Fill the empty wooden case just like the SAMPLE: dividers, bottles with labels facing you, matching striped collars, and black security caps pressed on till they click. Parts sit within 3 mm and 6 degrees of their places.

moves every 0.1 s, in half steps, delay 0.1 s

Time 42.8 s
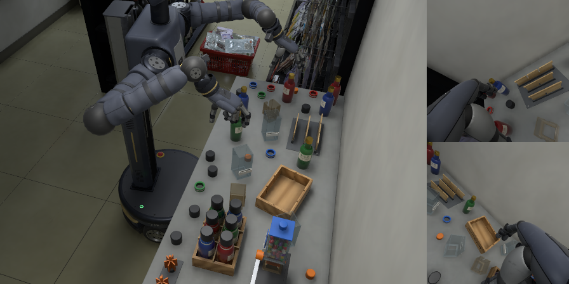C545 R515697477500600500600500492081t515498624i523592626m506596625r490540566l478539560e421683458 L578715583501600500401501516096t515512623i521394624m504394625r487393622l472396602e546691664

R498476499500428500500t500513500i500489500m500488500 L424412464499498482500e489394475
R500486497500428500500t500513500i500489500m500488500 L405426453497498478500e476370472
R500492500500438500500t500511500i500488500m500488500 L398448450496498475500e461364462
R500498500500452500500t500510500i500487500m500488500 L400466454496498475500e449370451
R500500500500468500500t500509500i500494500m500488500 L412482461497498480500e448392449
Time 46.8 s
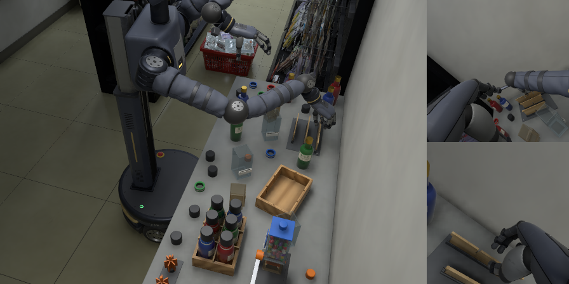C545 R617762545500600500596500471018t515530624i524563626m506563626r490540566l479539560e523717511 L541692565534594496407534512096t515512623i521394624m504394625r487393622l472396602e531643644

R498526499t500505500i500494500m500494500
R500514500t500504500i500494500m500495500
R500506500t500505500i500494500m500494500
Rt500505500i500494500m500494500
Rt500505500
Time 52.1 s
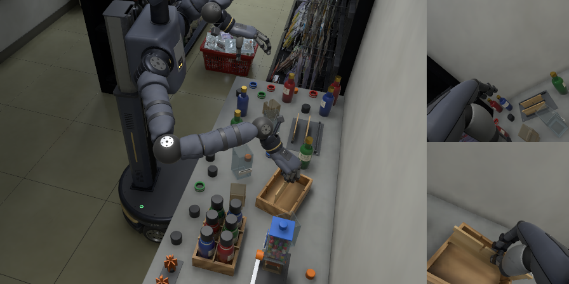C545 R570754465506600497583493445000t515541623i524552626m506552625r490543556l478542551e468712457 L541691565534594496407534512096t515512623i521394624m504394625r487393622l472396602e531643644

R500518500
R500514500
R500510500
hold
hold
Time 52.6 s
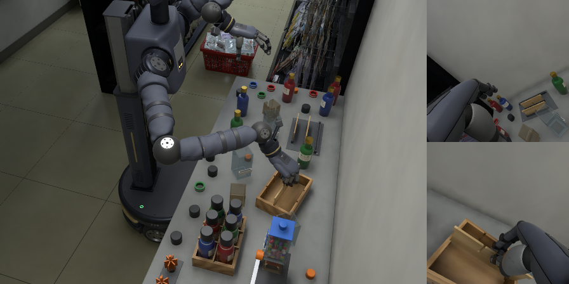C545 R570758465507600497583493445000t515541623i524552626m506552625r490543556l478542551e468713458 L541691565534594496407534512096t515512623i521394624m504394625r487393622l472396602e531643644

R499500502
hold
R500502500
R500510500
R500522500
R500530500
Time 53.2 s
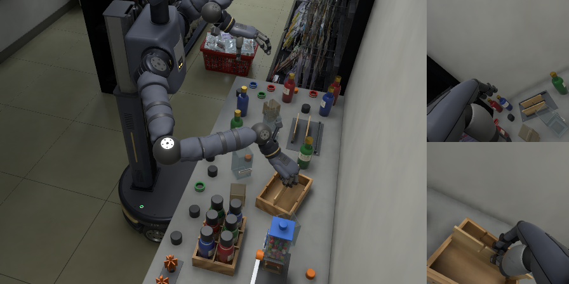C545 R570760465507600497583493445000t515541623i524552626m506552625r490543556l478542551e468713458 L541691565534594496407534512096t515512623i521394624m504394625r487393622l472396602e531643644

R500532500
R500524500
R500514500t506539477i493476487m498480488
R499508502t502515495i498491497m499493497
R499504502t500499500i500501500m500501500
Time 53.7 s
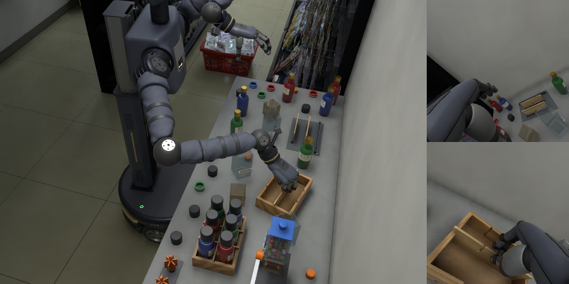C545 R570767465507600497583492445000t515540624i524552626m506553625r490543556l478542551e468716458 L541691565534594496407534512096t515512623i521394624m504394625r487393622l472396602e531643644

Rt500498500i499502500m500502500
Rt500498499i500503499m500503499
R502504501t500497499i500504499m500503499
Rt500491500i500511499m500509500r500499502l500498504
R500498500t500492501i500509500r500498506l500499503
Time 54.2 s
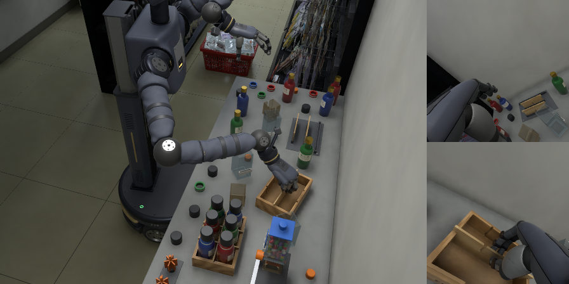C545 R570767465507600497583493445006t515536623i524557625m506557625r490543556l478542551e468716458 L541691565534594496407534512096t515512623i521394624m504394625r487393622l472396602e531643644

Rt500495501i500505500r500499504l501498506
hold
Rr500500502l500500503
R500492500l500500502
R500478500r500500502l500500502
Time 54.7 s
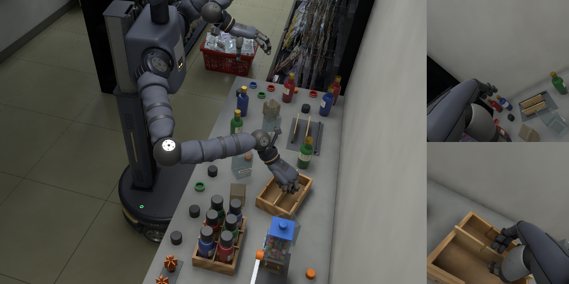C545 R570767465507600497583493445020t515529624i524564625m506564625r490541562l478539557e468716458 L541691565534594496407534512096t515512623i521394624m504394625r487393622l472396602e531643644

R499458502r500500502
R499438502r500500502
R500430500
R500438500r500499501
R500454500r500499501
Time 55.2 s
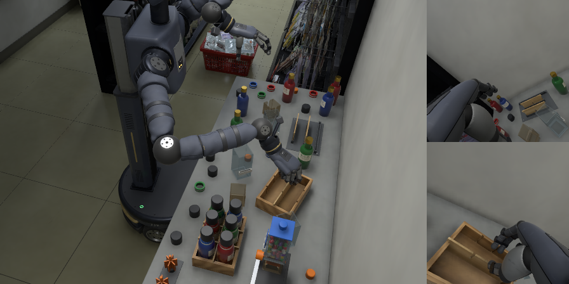C545 R570753465507600497583492445020t515529624i524564625m506564625r490541565l478539559e468713458 L541691565534594496407534512096t515512623i521394624m504394625r487393622l472396602e531643644

R500470500r500499501
R500484500
hold
hold
hold
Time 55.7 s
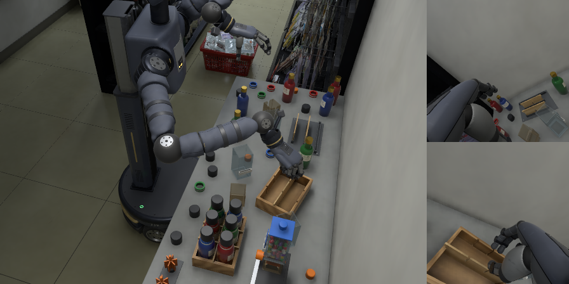C545 R570747465507600497583492445020t515529624i524564625m506564625r490540566l478539559e469711457 L541691565534594496407534512096t515512623i521394624m504394625r487393622l472396602e531643644

R499496502e497488498 L500496500
R499484502e497476498 L499484502e499482502
R500466500e498466499 L499468502e499468502
R499454502e500460500 L499454502e499460502
R499450502e500458500 L500450500e499456502
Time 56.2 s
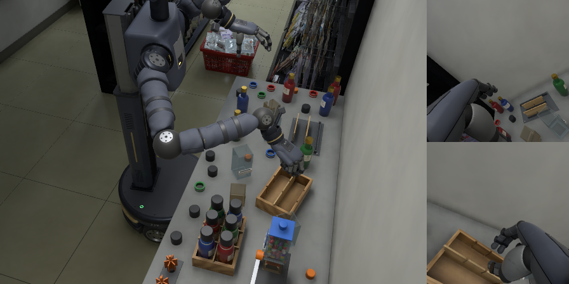C545 R570742465507600497583492445020t515529624i524564625m506564625r490540566l478539559e469706457 L541686565534594496407534512096t515512623i521394624m504394625r487393622l472396602e531640645

R500452500e500458500 L500452500e499456502
R500460500e500460500 L500458500e500458500
R500460500e500460500 L500460500e500460500
R502464501e498460499 L500464500e501462498
R500474500e497464500 L499476502e504466498
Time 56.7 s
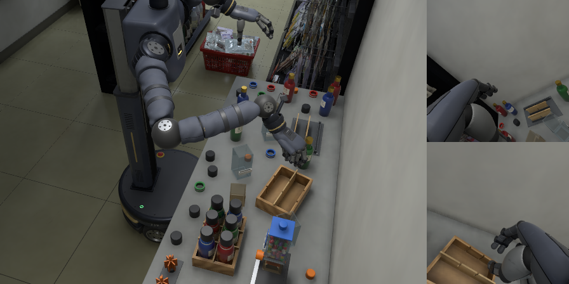C545 R570729465507600497583492445020t515529624i524564625m506564625r490540566l478539559e469695457 L541674565534594496407534512096t515512623i521394624m504394625r487393622l472396602e530628645

L499492502
hold
hold
hold
hold
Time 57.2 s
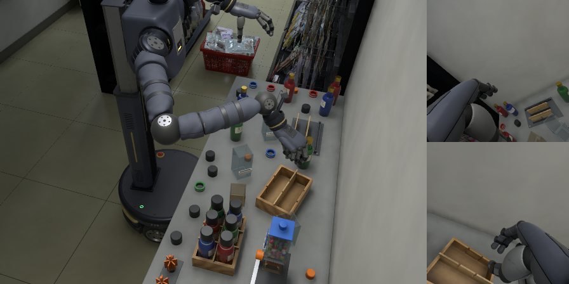C545 R570727465507600497583493445020t515529624i524564625m506564625r490540566l478539559e469690457 L541672565534594496407534512096t515512623i521394624m504394625r487393622l472396602e531624644

R503498520500498500500
R509500541500494500500t500499500i500501500m500501500
R520502571500492503500
R528502597500490503500
R532506615500488503500 L502500501
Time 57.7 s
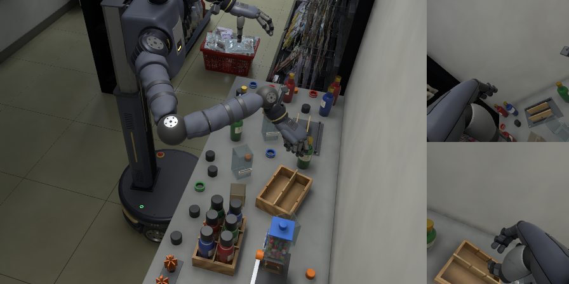C545 R573728477506600497586494449022t515528624i524565625m506565625r490540566l478539559e473692459 L541672565534594496407534512096t515512623i521394624m504394625r487393622l472396602e531623644

R531510620500488503500
R531514620500488503500e571518542
R531520617500488503500
R531526617500488503500
R529532616502488504500
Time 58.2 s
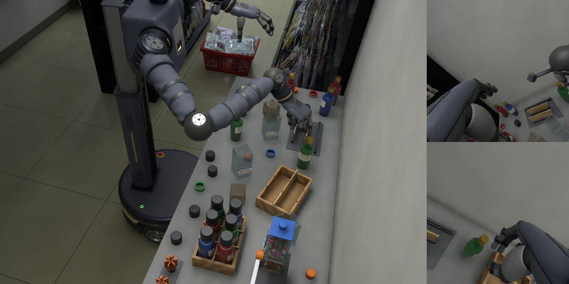C545 R582732510503600498591496459022t515528624i524565625m506565625r490540566l478539559e492698470 L541672565534594496407534512096t515512623i521394624m504394625r487393622l472396602e531624644

R530542611502488504500
R528550607502488501500e550524564
R524560597502490501500e541524560
R521564580502492501500
R516564556502494501500
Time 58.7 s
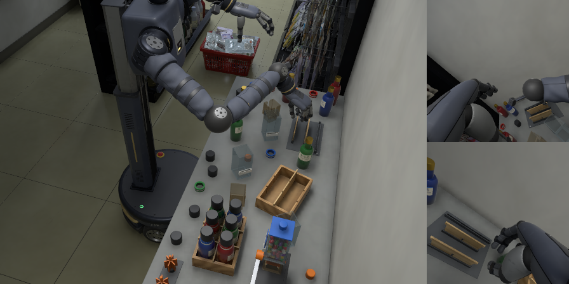C545 R589746539500600500595499469022t515528624i524565625m506565625r490540566l478539559e507705487 L541672565534594496407534512096t515512623i521394624m504394625r487393622l472396602e531624644

R510558534500496500500
R504542515
R501526506
R499512502
hold
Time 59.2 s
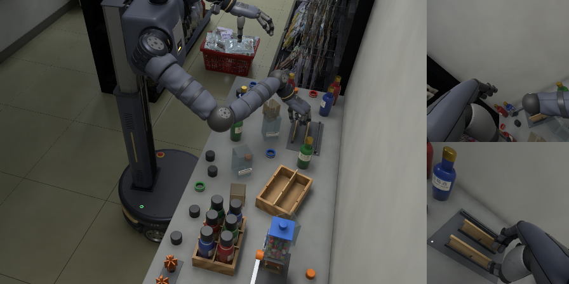C545 R591757545500600500596500471022t515528624i524565625m506565625r490540566l478539559e510712495 L541672565534594496407534512096t515512623i521394624m504394625r487393622l472396602e531624645

hold
hold
R501514498
R501528498t500504500i500497500m500496500
R498534499t500505500i500496500m500495500
R500534497t500505500i500496500m500495500
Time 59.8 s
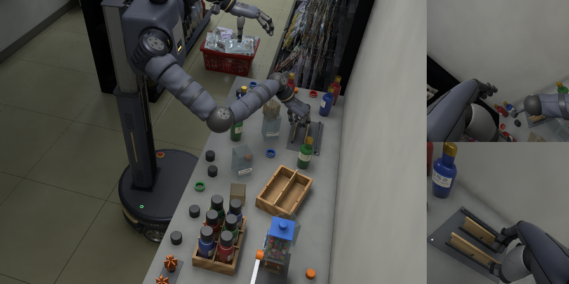C545 R591761545500600500596500471021t515529624i524565625m506564625r490540566l478539559e509713496 L541672565534594496407534512096t515512623i521394624m504394625r487393622l472396602e531624645

R500528497t500505500i500496500m500495500
R500516500t500504500i500496500m500495500
Rt500504500i500495500m500495500
Rt500504500i499495500m500495500
R500500500t500504500i499495500m500495500
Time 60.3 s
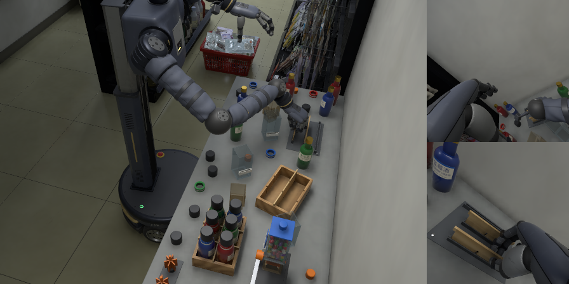C545 R591767545500600500596500471006t515536624i524558625m506556626r490540566l478539559e508716496 L541672565534594496407534512096t515512623i521394624m504394625r487393622l472396602e531624645

Rt499500500i500495500m500499500
Rt501510496i499496498m500495497
Rt504532485i497487494m499485491r500501498l501500498
Rt508548468i494478487m498477484r500500497
Rt509550463i494475485m499474482l501500497
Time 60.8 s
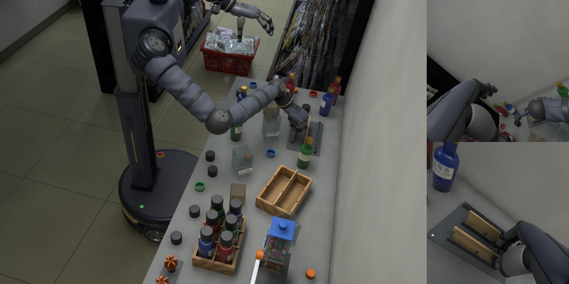C545 R591767545500600500596500471000t515539624i524553625m505553625r490540565l479539559e508716496 L541672565534594496407534512096t515512623i521394624m504394625r487393622l472396602e531624645

R498496499m501474481r500500497
R500486500i494474485r500500497l500500498
R499472502r500500497l500500498e504482491
R499460502r500500497l500500498
R497456500
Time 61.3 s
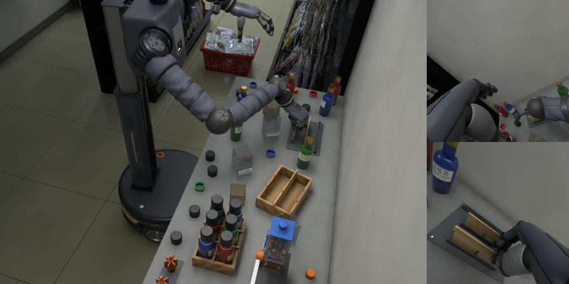C545 R591764545501600500596499471000t516541623i523553625m506553625r491540561l479539555e508714495 L541672565534594496407534512096t515512623i521394624m504394625r487393622l472396602e531624645

R500466500t508547465i494473484m498474482r500501497l500501498
R500478500
hold
R500498500r499501499l500501499
hold
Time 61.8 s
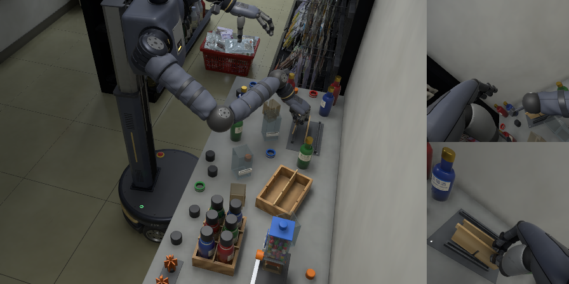C545 R591756545500600500596500471000t516541623i524554625m506553625r491541557l479540552e509711494 L541672565534594496407534512096t515512623i521394624m504394625r487393622l472396602e531624645

hold
R500482500t507547465r500502499l500501499
R500460493500502500500
R499434477500512500500
R498414459499524502500
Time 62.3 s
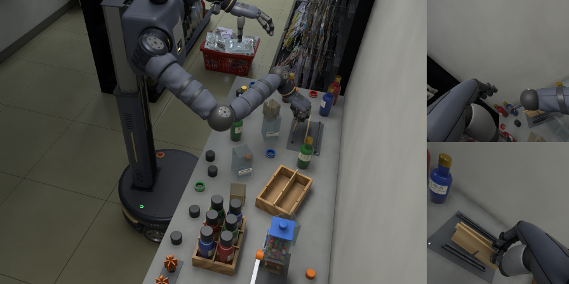C545 R591751544500600500595500469000t516541623i524554625m506553625r490543556l478542551e510710494 L541672565534594496407534512096t515512623i521394624m504394625r487393622l472396602e531624645

R496410435499536502500e509456481
R494418416497548500500e504458478
R489434403497556500500e500466480
R484450394496562502500e497472480
R477462389494566501500
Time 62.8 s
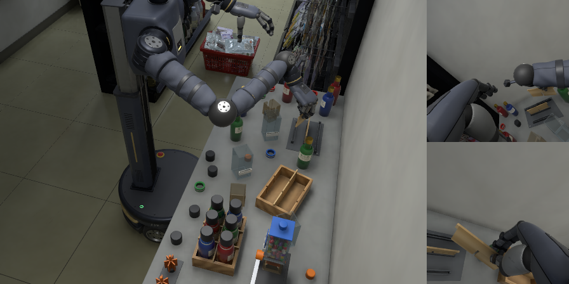C545 R589729522499600498574499433000t516541623i524554625m506553625r490543556l478542551e511700489 L541672565534594496407534512096t515512623i521394624m504394625r487393622l472396602e531624644

R471476387494570501500
R464488387493572500500e484480474
R457498389493570500500e481446459
R449508393494570498500e477420451
R444518394494570498500e472430457
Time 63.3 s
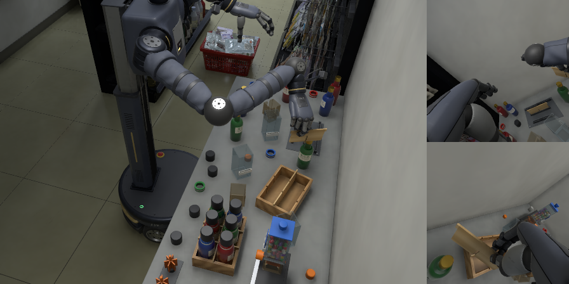C545 R579725491497600494517495402000t516541623i524554625m506553625r490543556l478542551e507692481 L541672565534594496407534512096t515512623i521394624m504394625r487393622l472396602e531624645

R440532402494568498500e474454468
R439548414494562498500e476478475
R446562428494552498500t506547465i493472483e475494479
R456568445495540496500e487498488
R470566463497526498500e492508494
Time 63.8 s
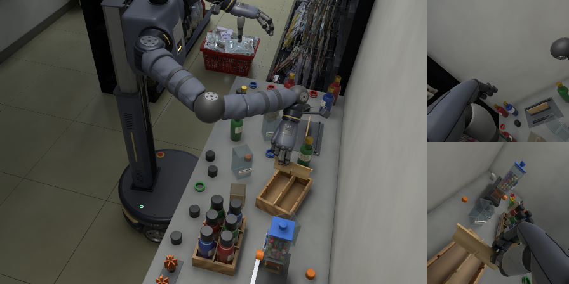C545 R563737467496599491461490409000t516541623i524554625m506553625r490543556l478542551e500681472 L541672565534594496407534512096t515512623i521394624m504394625r487393622l472396602e531624645

R483558480498516499500
R492542494
R498526499500502500500
hold
R499502502
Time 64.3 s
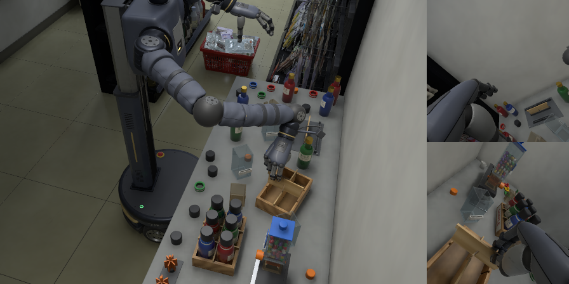C545 R560750463495599490451489414000t516541623i524554625m506553625r490543556l478542551e499684472 L541672565534594496407534512096t515512623i521394624m504394625r487393622l472396602e531624645

hold
hold
R499514502
R497528500500502500500
R499534502
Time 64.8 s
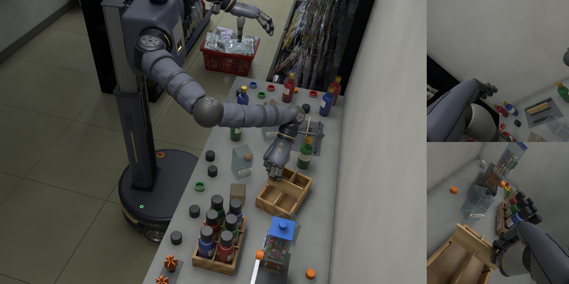C545 R559752463495599490451489414000t516541623i524554625m506553625r490543556l478542551e499685472 L541672565534594496407534512096t515512623i521394624m504394625r487393622l472396602e531624645

R500532500
R500524500
R500514500t506547466
hold
hold
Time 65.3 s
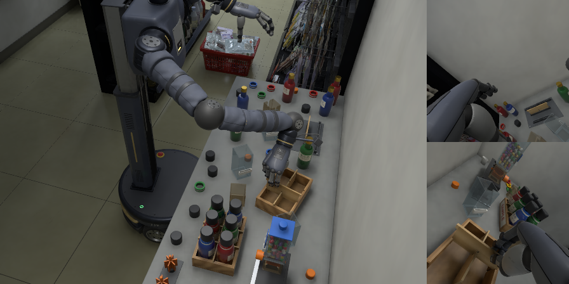C545 R559758463495599490450489414000t516541623i524554625m506553625r490543556l478542551e500689473 L541672565534594496407534512096t515512623i521394624m504394625r487393622l472396602e531624645

hold
R500510500
R500524500
R499532502
R500530500
